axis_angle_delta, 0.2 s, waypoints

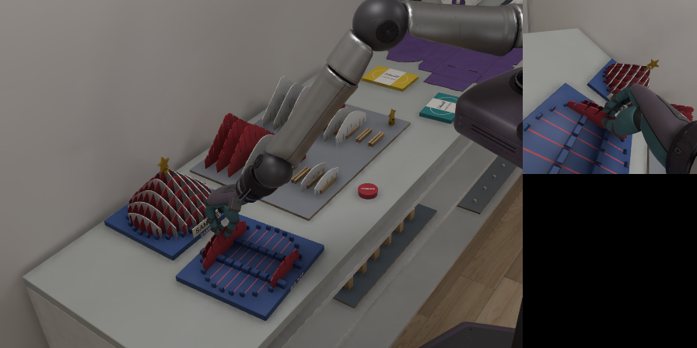R 374 605 76, 7 7 -100, 87 48 9, 3, tips 15 35 124, 24 54 125, 7 53 125, -10 41 61, -21 40 55. Base. Camera -657 1034 997, 73 -38 -57, -51 -86 -7

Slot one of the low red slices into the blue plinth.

position: 0.0 0.0 0.0; gripper: 1.9; thumb: 0.0 -0.6 0.0; index: 0.0 1.1 0.0; middle: 0.0 1.0 0.0; ring: 0.0 0.0 0.2; little: 0.0 0.0 0.2
base: 0.0 0.0 0.0
